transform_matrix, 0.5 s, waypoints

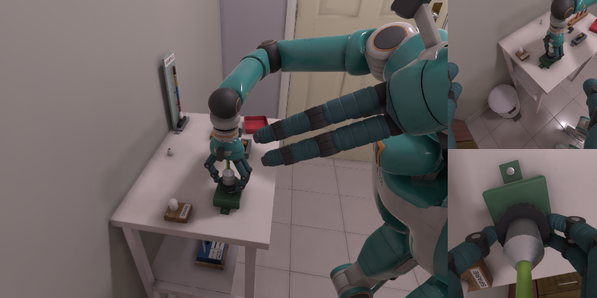R 441 -228 60, -1 0 -100, -85 53 0, 49, tips 0 -34 145, 12 33 147, -12 32 147. L 383 106 424, 43 -67 -61, -87 -48 -10, 126, tips 0 75 145, 12 -74 147, -12 -74 147. Base. Camera 518 350 584, -10 -81 -58, -99 15 -4
right matrix: -0.533 -0.846 -0.006 0.441 -0.846 0.533 0.000 -0.228 0.003 0.005 -1.000 0.060; gripper: 0.049; thumb: 0.000 -0.034 0.145; index: 0.012 0.033 0.147; middle: -0.012 0.032 0.147
left matrix: 0.225 -0.872 0.435 0.383 -0.572 -0.480 -0.665 0.106 0.789 -0.099 -0.607 0.424; gripper: 0.126; thumb: 0.000 0.075 0.145; index: 0.012 -0.074 0.147; middle: -0.012 -0.074 0.147
base: 0.000 0.000 0.000

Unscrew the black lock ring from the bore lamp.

right matrix: 0.587 -0.810 -0.005 0.441 -0.810 -0.587 -0.004 -0.228 0.000 0.006 -1.000 0.060; gripper: 0.035; thumb: 0.000 -0.017 0.142; index: 0.012 0.018 0.144; middle: -0.012 0.018 0.144
left matrix: 0.227 -0.870 0.437 0.383 -0.573 -0.482 -0.663 0.105 0.788 -0.100 -0.608 0.424
